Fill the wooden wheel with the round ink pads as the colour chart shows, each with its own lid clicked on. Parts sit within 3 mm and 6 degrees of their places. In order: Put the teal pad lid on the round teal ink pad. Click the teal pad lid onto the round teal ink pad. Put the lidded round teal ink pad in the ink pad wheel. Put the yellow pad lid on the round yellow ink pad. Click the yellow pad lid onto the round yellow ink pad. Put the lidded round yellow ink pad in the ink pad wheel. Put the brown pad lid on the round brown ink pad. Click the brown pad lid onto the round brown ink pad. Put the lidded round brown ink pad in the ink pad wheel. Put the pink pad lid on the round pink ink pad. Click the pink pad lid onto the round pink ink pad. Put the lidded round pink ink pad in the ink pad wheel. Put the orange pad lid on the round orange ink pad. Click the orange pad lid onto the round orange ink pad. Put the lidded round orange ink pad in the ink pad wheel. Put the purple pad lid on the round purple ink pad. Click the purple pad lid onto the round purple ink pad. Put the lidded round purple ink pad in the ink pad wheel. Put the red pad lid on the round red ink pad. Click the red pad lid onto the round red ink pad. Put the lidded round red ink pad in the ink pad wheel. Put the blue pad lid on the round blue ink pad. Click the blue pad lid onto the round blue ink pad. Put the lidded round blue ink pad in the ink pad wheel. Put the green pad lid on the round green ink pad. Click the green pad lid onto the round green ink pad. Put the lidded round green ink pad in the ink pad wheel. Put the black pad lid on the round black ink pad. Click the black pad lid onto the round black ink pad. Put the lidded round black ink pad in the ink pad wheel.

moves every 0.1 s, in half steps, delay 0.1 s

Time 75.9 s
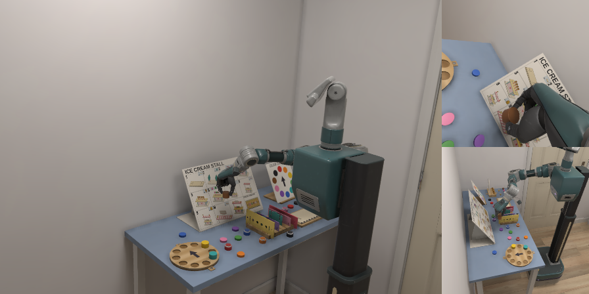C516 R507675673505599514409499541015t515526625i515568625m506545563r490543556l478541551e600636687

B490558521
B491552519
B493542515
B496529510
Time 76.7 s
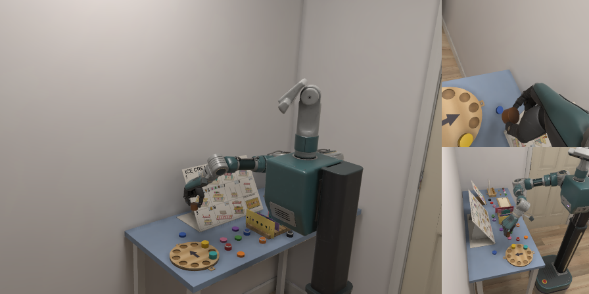C516 R480675645505599514406499535015t515526625i515568625m506545563r490543556l478541551e576636669

hold
hold
hold
hold
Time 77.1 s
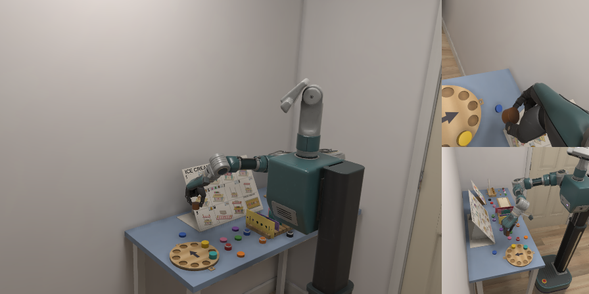C516 R480675645504599514406499535015t515526625i515568625m506545563r490543556l478541551e575636669

hold
hold
hold
R496506489
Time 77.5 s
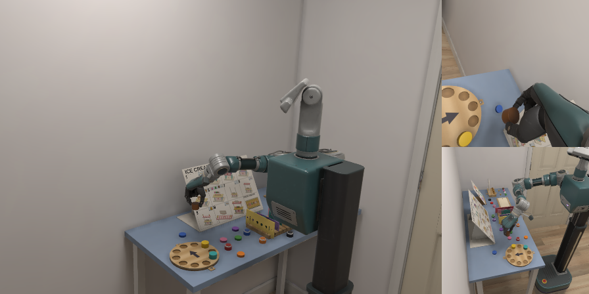C516 R480675645504599514406499535015t515526625i515568625m506545563r490543556l478541551e575636669

R491516480
R483528467500502500500
R478536458
R472548446500502500500
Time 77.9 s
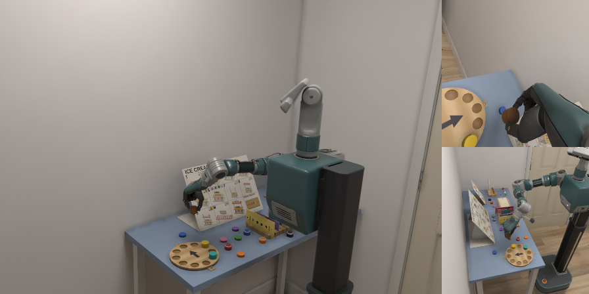C516 R478679641504599514406499535015t515526625i515568625m506545563r490543556l478541551e573638667

R469558438500504500500
R465562432
R467562431502504501500e452532455
R467562433
